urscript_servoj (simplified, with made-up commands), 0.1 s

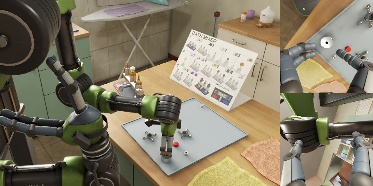R joints 2 -44 135 0 95 0, 76 -221 1404, -72 3 69, -69 2 -72, 126, tips 0 -75 146, 12 74 147, -12 74 147. L joints -29 -4 102 -40 -103 -85, 410 115 932, 0 0 -100, 29 96 0, 47, tips 0 33 129, 12 -31 131, -12 -31 131. Torso joints 783. Base. Camera 220 -660 1666, 10 84 -53, 99 -11 0
right: servoj([0.0383, -0.7748, 2.3600, -0.0027, 1.6628, 0.0016])
right: rq_move(0)
right: set_thumb([0.000, -0.075, 0.146])
right: set_index([0.012, 0.074, 0.147])
right: set_middle([-0.012, 0.074, 0.147])
left: servoj([-0.5121, -0.0753, 1.7751, -0.7019, -1.8052, -1.4883])
left: rq_move(160)
left: set_thumb([0.000, 0.033, 0.129])
left: set_index([0.012, -0.031, 0.131])
left: set_middle([-0.012, -0.031, 0.131])
set_torso([0.783])
set_base([0.000, 0.000, 0.0000])

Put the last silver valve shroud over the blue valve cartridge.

left: servoj([-0.5102, -0.0776, 1.7404, -0.6971, -1.7706, -1.4726])
left: rq_move(159)
left: set_index([0.012, -0.032, 0.130])
left: set_middle([-0.012, -0.032, 0.131])
set_base([0.000, 0.000, 0.0001])
